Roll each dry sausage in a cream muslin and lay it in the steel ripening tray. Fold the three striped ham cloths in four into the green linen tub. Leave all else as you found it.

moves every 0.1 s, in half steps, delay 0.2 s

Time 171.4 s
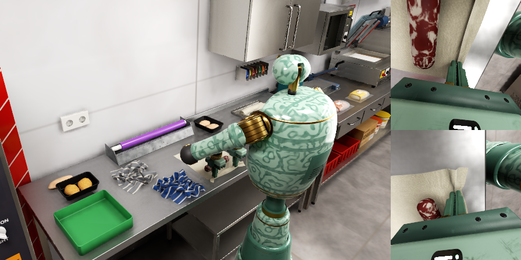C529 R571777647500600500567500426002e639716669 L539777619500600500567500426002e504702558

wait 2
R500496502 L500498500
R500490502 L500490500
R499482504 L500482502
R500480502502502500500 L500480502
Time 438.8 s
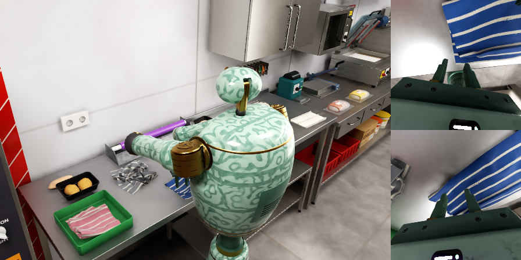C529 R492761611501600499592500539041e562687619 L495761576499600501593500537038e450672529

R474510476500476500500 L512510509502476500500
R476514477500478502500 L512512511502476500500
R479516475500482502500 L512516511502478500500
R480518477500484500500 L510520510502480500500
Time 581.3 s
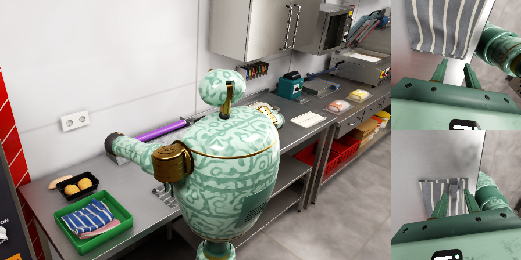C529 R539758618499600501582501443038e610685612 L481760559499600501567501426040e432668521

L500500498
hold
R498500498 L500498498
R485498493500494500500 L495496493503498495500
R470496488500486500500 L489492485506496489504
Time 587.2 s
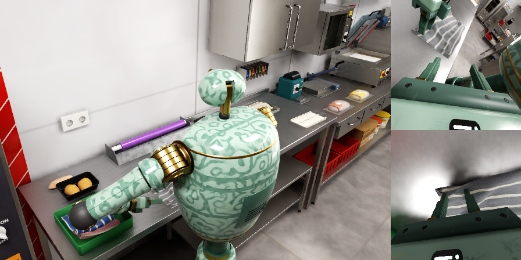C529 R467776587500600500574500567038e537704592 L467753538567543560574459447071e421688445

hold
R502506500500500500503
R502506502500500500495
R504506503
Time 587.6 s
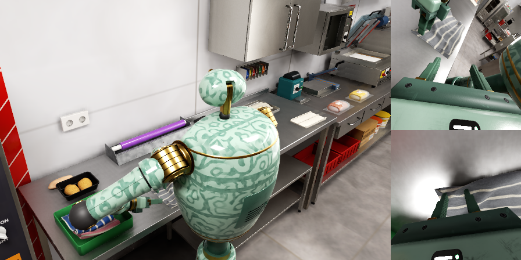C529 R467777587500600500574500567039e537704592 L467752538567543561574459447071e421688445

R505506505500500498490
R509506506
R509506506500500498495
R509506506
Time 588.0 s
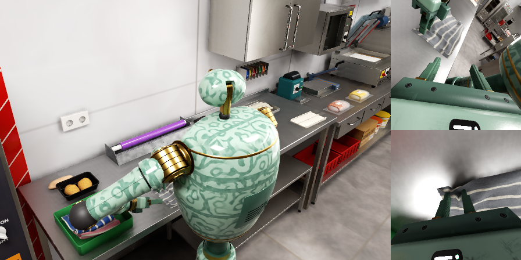C529 R467777587499600500574501567026e537704592 L467752538567543561574459447071e422688445

R509506506500500498494
R509508506
R507506506500500498494
R509506508
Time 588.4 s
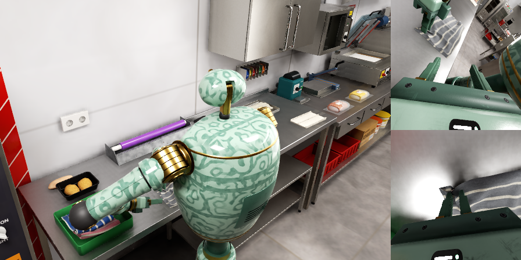C529 R469777588500600500574501567016e538704593 L467752538567543561574459447071e421688445

R509506508502500498496
R509506508
R507506506
R509506506
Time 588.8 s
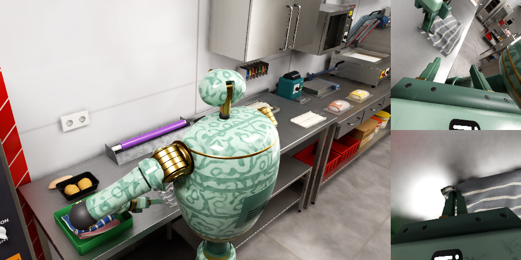C529 R469777589500600500574500567006e539704593 L467752538567543561574459447071e421688445

hold
hold
R504508503
R504506503
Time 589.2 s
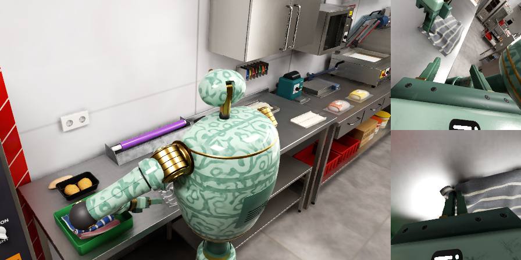C529 R470777590500600500574500567006e540704594 L467752538567543561574459447071e421688445

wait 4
R502492500500498500500
R504482501500496500500
R504474499500494500495
R507470497500494498500
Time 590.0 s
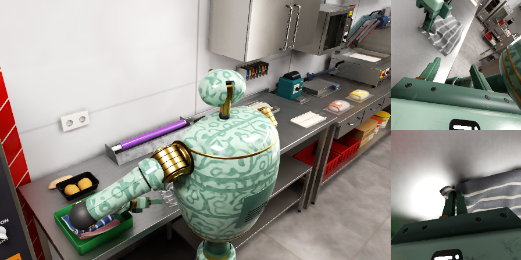C529 R470777590500600500574500568005e540704594 L467753538567543561574459447071e421688445

R505466497500490498500
R505466495500484500500
R507466495500480500500
R507468495500480500500
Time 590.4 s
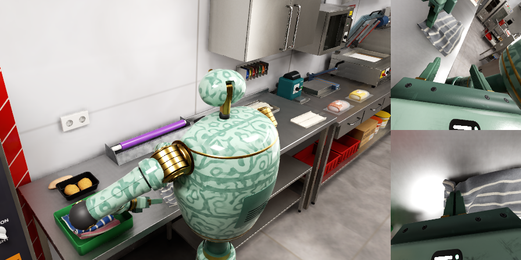C529 R471771589500600500570500571002e542703597 L467752538567543560574459447071e421688445

R505478497
hold
hold
hold
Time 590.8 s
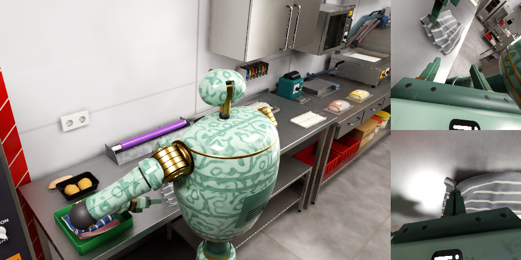C529 R472765588500600500561500579002e543701600 L467752538567543560574459447071e421688445

hold
R505484497500490500500
R509470494500480500500
R512462492500476500500
R512462490500476500500
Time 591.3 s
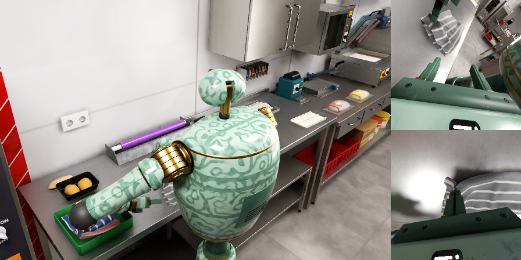C529 R473764588500600500561500579002e543700600 L467752538567543560574459447071e421688445

R514462491502476500500
R514464491502476500500
R514464491500476500500
R514464491500474500500
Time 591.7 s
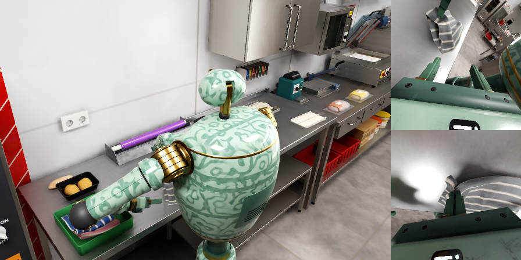C529 R475757587499600501546500589002e545698604 L467752538567543561574459447071e421688445

R515464489500474500500
R515466489500476498500
R515466489500476498500
R515466489500474500500
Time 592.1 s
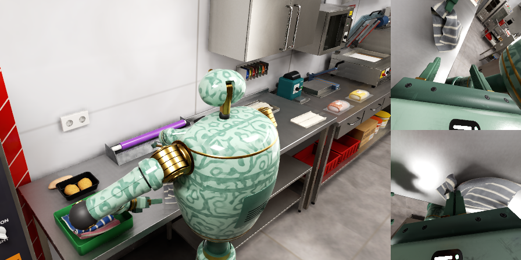C529 R478748584498600501528499596002e547695607 L467752538567543560574459447071e421688445

R515468489500474500500
R517470489502474500500
R517468489502474500500
R517470487500476498500
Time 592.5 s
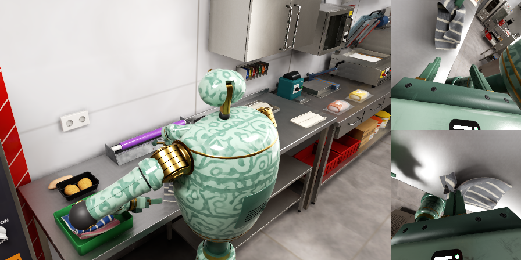C529 R481741582499600502510499599002e548691610 L467752538567543560574459447071e421688445

R517470489500476498500
R517470489500476500500
R516470491502476500500
R514472491502476500500
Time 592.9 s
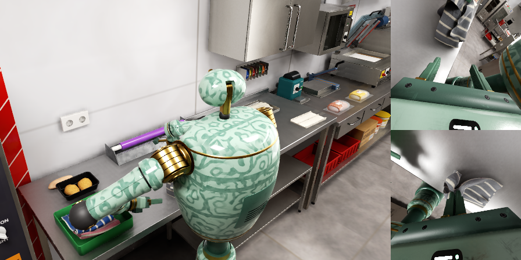C529 R484735580498600502492497600002e548688612 L467752538567543560574459447071e421688445

R515472489500476498500
R517474489500476498500
R516474491502478500500
R514476491502478500500e503492505
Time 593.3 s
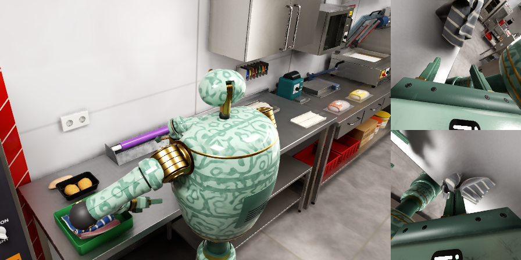C529 R487729578498600503475496597002e549684614 L467752538567543560574459447071e421688445

R514474493500480500500e501492504
R514476493500480500500
R514478493502480498500
R514480491502482498500
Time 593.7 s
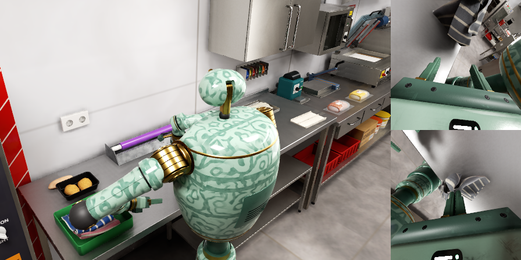C529 R490724576497600504460496592002e549682615 L467752538567543561574459447071e422688445

R512480492500482500500
R511482494500484500500
R507488495
hold
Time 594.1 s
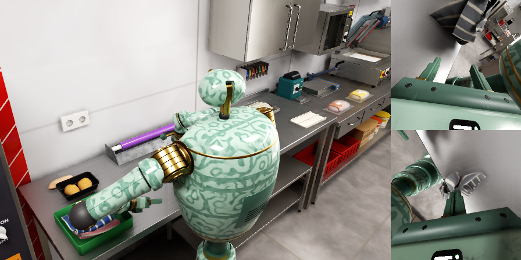C529 R493720574497600504448495585002e549679617 L467752538567543561574459447071e421688445

R500500498500498500500
R500500500
hold
hold
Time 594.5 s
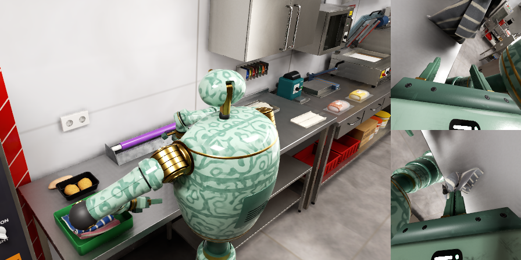C529 R494718574497600504444495583002e549678617 L467753538567543560574459447071e421688445

hold
hold
hold
hold
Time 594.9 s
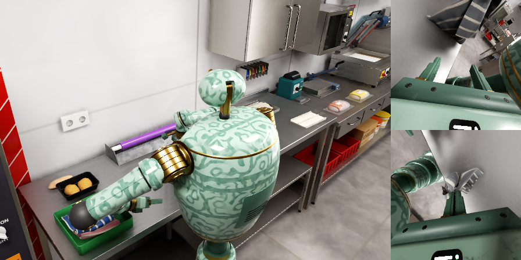C529 R494718574497600504444495583002e549678617 L467752538567543560574459447071e421688445

hold
hold
hold
hold
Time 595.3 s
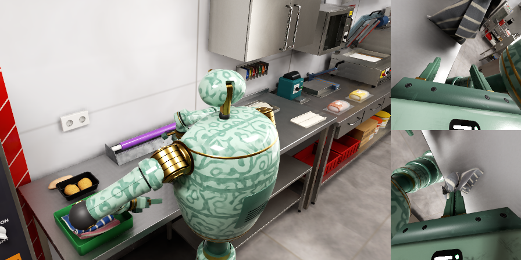C529 R494718574497600504444495583002e549678617 L467752538567543560574459447071e421688445

hold
hold
hold
hold
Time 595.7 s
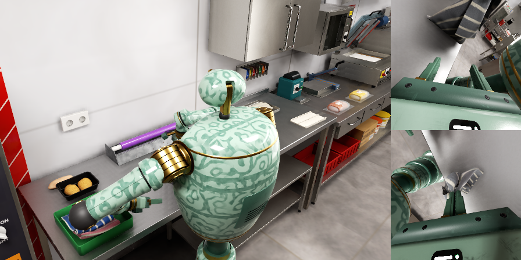C529 R494718574497600504444495583002e549678617 L467752538567543560574459447071e421688445

hold
L507496506501500496504
L516494513501498494510
L520492521501498494500e511520506
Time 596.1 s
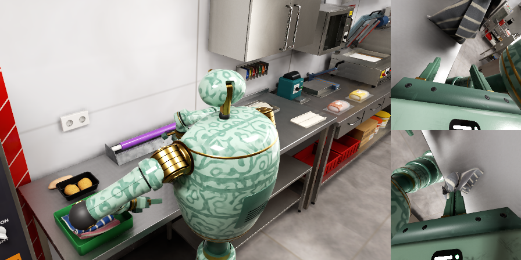C529 R494718574497600504444495583002e549678617 L467752538567543560574459447071e421688445

L522492523503500495506e515526505
L524492523504500493500e515528507
L524490523504498493507e512526509
L523490525502498492500e510522510
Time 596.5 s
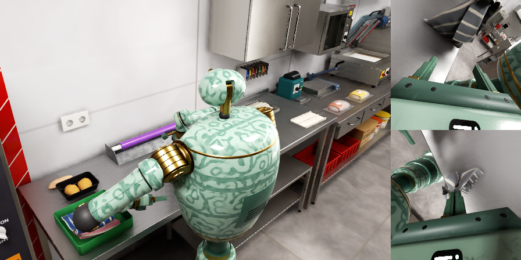C529 R494718574497600504444495583002e549678617 L471751542569539562572457446087e423692446

L525490526502498492506
L525492526504498493500
L523490525503498495506
L522490523503500495500
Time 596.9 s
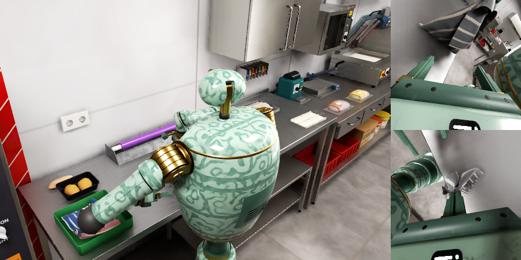C529 R494718574497600504444495583002e549678617 L476749547570534563570453447100e426697449

L522490523501500494504
L520492521502498492500
L519492518
L512496511
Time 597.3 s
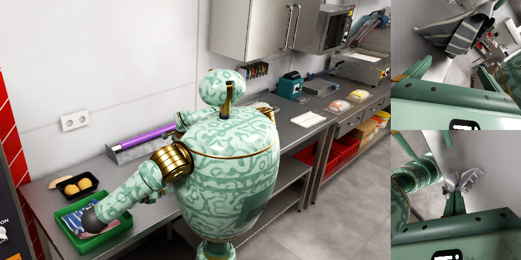C529 R494718574497600504444495583002e549678617 L481747552571530564569451446110e427700452

L504498503500500498500
hold
hold
R502498498495500505500
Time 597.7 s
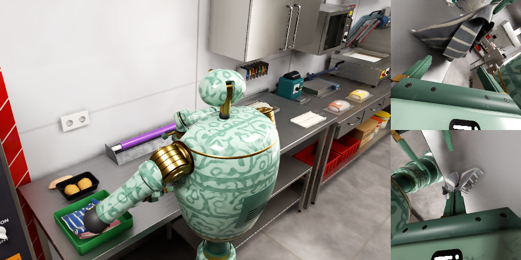C529 R494718574497600504444495583002e549678617 L483747554571527565568450446110e428702454

R502498500490500510500
R502500500487500514500
R500500500487500516500
R500500500487500516500
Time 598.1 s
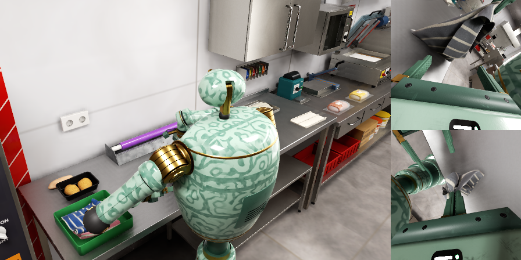C529 R494718574492600500444496583002e552680617 L482747554571527565568450446110e428702454

R500498498487500516500
R500498498484500517500
R500500500484500519500
R500500500484500519500e547544481
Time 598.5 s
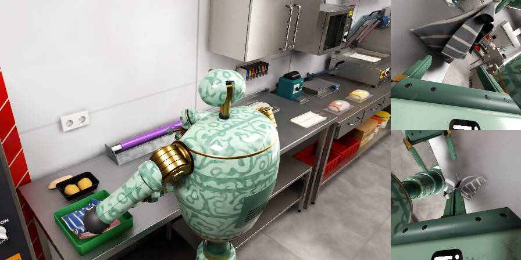C529 R494718574483598491445498583002e560687617 L482747554571527565568450446110e428702454

R500498498484500519500
R500498498484500519500
R500498500484500519500
R500498500482500519500
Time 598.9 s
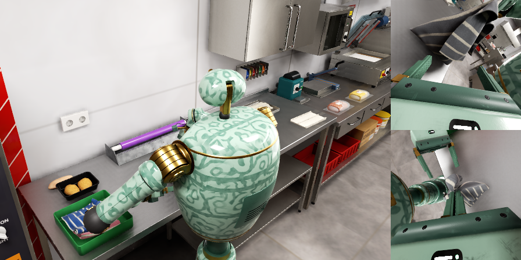C529 R494718574468592479445500583002e570695614 L482747554571527565568450446110e428702454

R500498500482500519500
R500498498484500519500
R500498500484500517500
R500498498484500517500
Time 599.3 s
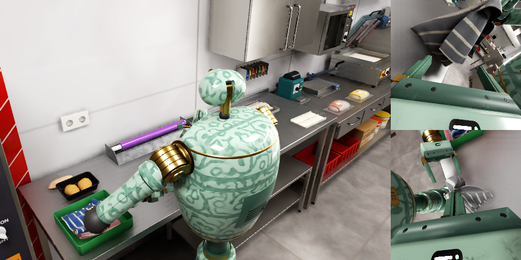C529 R494718574456584468444503583002e580702610 L482747554571527565568450446110e428702454

R500500500484500517500
R498498498487500516500e525538458
R498494498487500516500e485590395
R499494496487500514500e450614349
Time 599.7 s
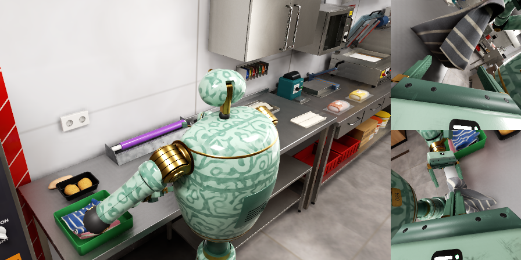C529 R494718574447574459444506583002e588706605 L482747554571527565568450446110e428702454

R502502498489502512500e436594346
R502504500e453550402 L500498500
R502504502498500502500e479516463
hold
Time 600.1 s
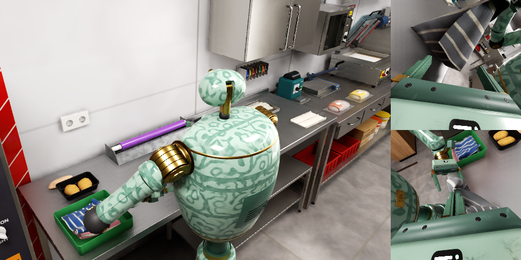C529 R494717573440564453443507582002e581724579 L482747554571527565568450446110e428702454

hold
R500498498
hold
hold
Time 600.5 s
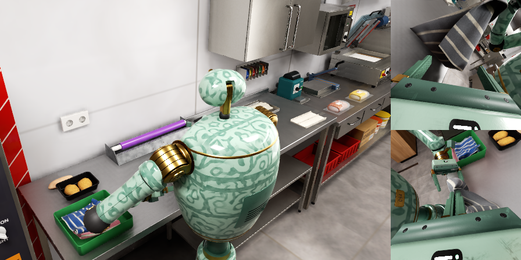C529 R494718574440564452443508582002e579726575 L483747554571527565568450446110e428702454

hold
hold
hold
hold
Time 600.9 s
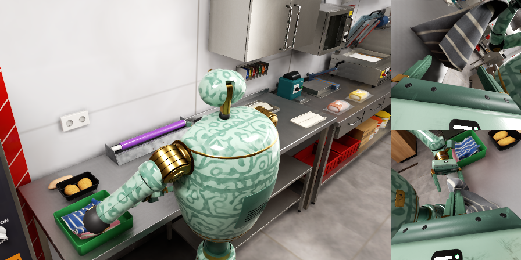C529 R494718574440564452443508582002e579726575 L482747554571527565568450446110e428702454

hold
hold
hold
hold
hold
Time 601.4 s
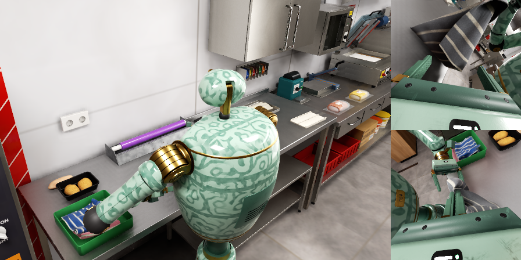C529 R494717574440564452443508582002e579726575 L482747554571527565568450446110e428702454

hold
hold
hold
hold
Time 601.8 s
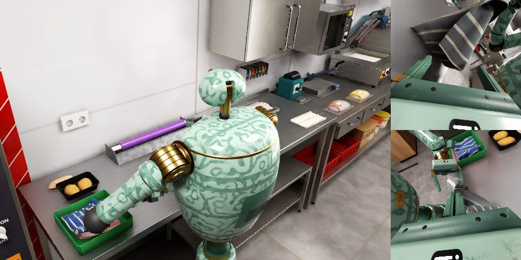C529 R494717574440564452443508582002e579726575 L482747554571527565568450446110e428702454

hold
R498498502503506496500 L498500500502500502500
R495498503503510495500
R493498505504514493500 L496498501502502502500
R493498505504514493500 L496498501504502503500
